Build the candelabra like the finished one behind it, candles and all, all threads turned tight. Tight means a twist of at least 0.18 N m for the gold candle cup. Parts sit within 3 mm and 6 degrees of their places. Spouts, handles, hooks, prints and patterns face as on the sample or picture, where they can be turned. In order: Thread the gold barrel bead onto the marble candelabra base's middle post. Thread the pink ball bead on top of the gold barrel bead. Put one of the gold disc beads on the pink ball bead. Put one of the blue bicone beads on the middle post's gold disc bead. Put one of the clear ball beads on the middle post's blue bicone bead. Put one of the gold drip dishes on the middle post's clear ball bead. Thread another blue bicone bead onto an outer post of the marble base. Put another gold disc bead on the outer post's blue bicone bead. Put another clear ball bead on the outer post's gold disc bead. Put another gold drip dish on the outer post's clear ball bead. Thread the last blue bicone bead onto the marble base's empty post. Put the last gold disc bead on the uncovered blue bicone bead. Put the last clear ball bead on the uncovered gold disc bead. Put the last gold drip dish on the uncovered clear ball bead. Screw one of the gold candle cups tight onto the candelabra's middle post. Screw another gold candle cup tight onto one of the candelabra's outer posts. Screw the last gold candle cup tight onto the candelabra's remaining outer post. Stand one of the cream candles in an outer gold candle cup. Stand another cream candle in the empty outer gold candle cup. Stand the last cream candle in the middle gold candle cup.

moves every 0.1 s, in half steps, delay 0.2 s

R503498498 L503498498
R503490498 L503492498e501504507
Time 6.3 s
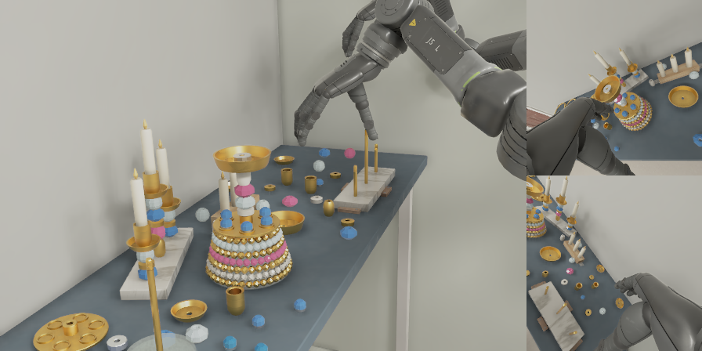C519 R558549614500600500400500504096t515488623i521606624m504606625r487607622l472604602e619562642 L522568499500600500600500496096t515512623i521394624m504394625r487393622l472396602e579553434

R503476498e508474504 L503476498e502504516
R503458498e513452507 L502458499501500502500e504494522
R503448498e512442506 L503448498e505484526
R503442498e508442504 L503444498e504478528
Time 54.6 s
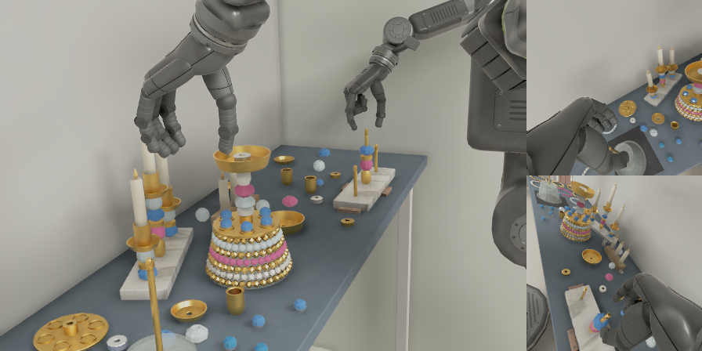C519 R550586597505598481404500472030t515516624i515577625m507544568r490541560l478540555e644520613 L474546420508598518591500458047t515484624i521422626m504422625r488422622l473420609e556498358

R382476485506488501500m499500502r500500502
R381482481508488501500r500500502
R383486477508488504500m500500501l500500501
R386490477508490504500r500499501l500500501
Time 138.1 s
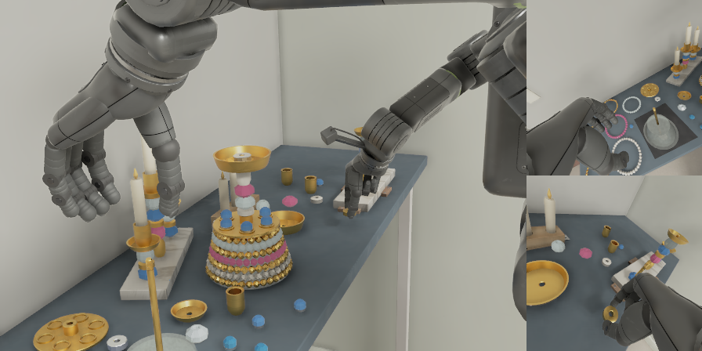C519 R535619551480598500500500600013t515526624i515564625m507544563r490541557l478541551e605549570 L464546376508598518591500458047t515484624i521422626m504422625r488422622l473420609e547498313

R536430576500506500500
R530448581500508500500
R520480571500506500500
R512506554
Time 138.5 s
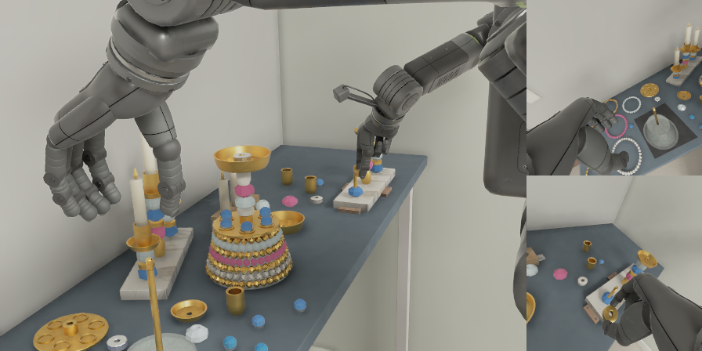C519 R543602564480598500503500600013t515526624i516565625m507544564r489543557l478541552e620534571 L464546376508598518591500458047t515484624i521422626m504422625r488422622l473420609e546498313

R503512530
hold
R498500501
R500500500
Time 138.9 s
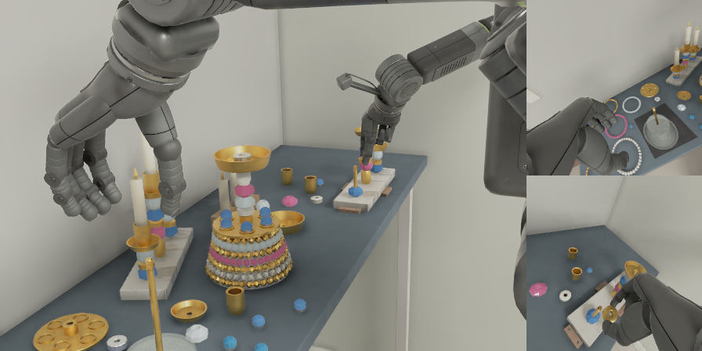C519 R547601575480598501506500600013t515526624i516565625m507544564r489543557l478541552e627530570 L464546376508598518591500458047t515484624i521422626m504422625r488422622l473420609e547498313

R497502502500502500500
R483502508
R471504512
R473508511
R485512507
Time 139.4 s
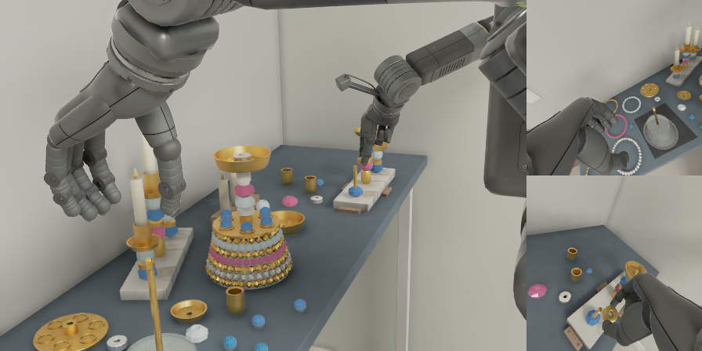C519 R546601576480598501507500600013t515526624i516565625m507544564r489543557l478541552e626531571 L464546376508598518591500458047t515484624i521422626m504422625r488422622l473420609e546498313

R494512502
R498512501
hold
hold
